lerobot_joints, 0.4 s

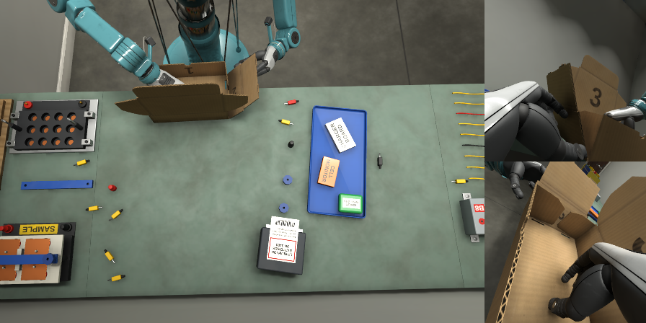R joints 32 19 -48 92 43 -61 -18, 441 -27 18, 1 0 -100, 47 88 1, 17, tips 15 25 124, 14 72 125, 7 44 74. L joints -11 10 4 72 141 -64 -77, 357 169 35, 34 -94 -10, -82 -24 -53, 33, tips 15 -13 125, 15 -79 125, 6 -44 74. Torso joints 355. Base. Camera 898 159 1007, -24 1 -97, 2 100 0
{"right_j1.pos": 31.7, "right_j2.pos": 18.7, "right_j3.pos": -47.8, "right_j4.pos": 92.5, "right_j5.pos": 42.7, "right_j6.pos": -61.3, "right_j7.pos": -18.3, "right_grip.pos": 18, "right_thumb_x.pos": 15.1, "right_thumb_y.pos": 25.5, "right_thumb_z.pos": 124.2, "right_index_x.pos": 14.3, "right_index_y.pos": 72.3, "right_index_z.pos": 125.3, "right_middle_x.pos": 6.6, "right_middle_y.pos": 43.5, "right_middle_z.pos": 74.0, "left_j1.pos": -11.0, "left_j2.pos": 9.5, "left_j3.pos": 4.3, "left_j4.pos": 72.5, "left_j5.pos": 140.6, "left_j6.pos": -64.2, "left_j7.pos": -76.8, "left_grip.pos": 34, "left_thumb_x.pos": 15.3, "left_thumb_y.pos": -13.2, "left_thumb_z.pos": 124.5, "left_index_x.pos": 14.8, "left_index_y.pos": -78.5, "left_index_z.pos": 125.0, "left_middle_x.pos": 6.1, "left_middle_y.pos": -43.6, "left_middle_z.pos": 74.3, "t1.pos": 355.0, "forward.pos": 0.0, "left.pos": 0.0, "turn_left.pos": 0.0}

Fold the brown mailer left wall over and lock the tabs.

{"right_j1.pos": 31.2, "right_j2.pos": 18.7, "right_j3.pos": -48.0, "right_j4.pos": 91.2, "right_j5.pos": 42.7, "right_j6.pos": -60.3, "right_j7.pos": -19.0, "right_grip.pos": 23, "right_thumb_x.pos": 16.0, "right_thumb_y.pos": 22.4, "right_thumb_z.pos": 125.2, "right_index_x.pos": 14.6, "right_index_y.pos": 75.1, "right_index_z.pos": 126.5, "right_middle_x.pos": 6.5, "right_middle_y.pos": 43.5, "right_middle_z.pos": 74.0, "left_j1.pos": -7.4, "left_j2.pos": 13.7, "left_j3.pos": 2.9, "left_j4.pos": 77.9, "left_j5.pos": 134.7, "left_j6.pos": -66.7, "left_j7.pos": -80.6, "left_grip.pos": 36, "left_thumb_x.pos": 15.4, "left_thumb_y.pos": -13.1, "left_thumb_z.pos": 124.5, "left_index_x.pos": 15.3, "left_index_y.pos": -80.7, "left_index_z.pos": 125.2, "left_middle_x.pos": 6.1, "left_middle_y.pos": -43.6, "left_middle_z.pos": 74.2, "t1.pos": 354.5, "forward.pos": -0.1, "left.pos": -0.2, "turn_left.pos": 0.0}
